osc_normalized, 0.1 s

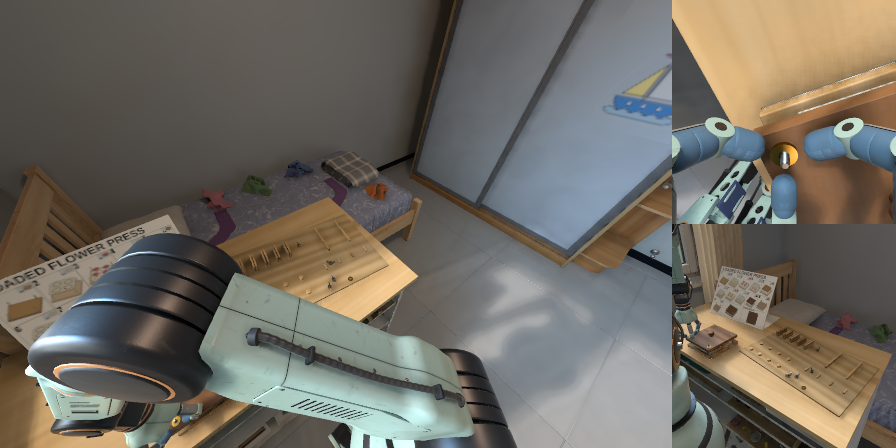R 308 411 55, -1 0 -100, 62 -79 0, 29, tips 0 -22 132, 20 11 132, -19 11 133. Base. Camera 36 161 751, 57 -43 -70, -60 -80 0

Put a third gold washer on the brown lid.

[0.000, -0.009, 0.064, 0.000, 0.000, 0.000, 0.57, 0.000, 0.000, 0.000, 0.000, 0.000, 0.000, 0.000, 0.000, 0.000, 0.000, 0.000, 0.000]
